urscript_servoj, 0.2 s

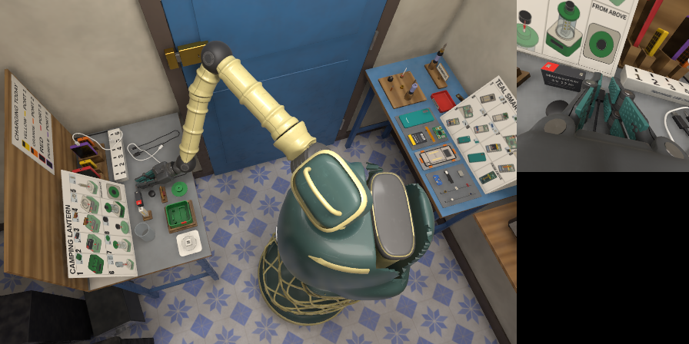R joints 117 47 19 117 -31 48 144, 788 -297 853, 91 26 -34, 27 -96 0, 15. Torso joints 633. Base. Camera 252 319 2322, 1 -41 -91, -100 1 -1
servoj([2.0398, 0.8207, 0.3359, 2.0498, -0.5436, 0.8407, 2.5151])
rq_move(221)
set_torso([0.633])
set_base([0.000, 0.000, 0.0000])

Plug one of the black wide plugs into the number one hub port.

servoj([2.1044, 0.8042, 0.3139, 2.0903, -0.4465, 0.8637, 2.4732])
rq_move(255)
set_torso([0.635])
set_base([0.000, 0.000, -0.0004])
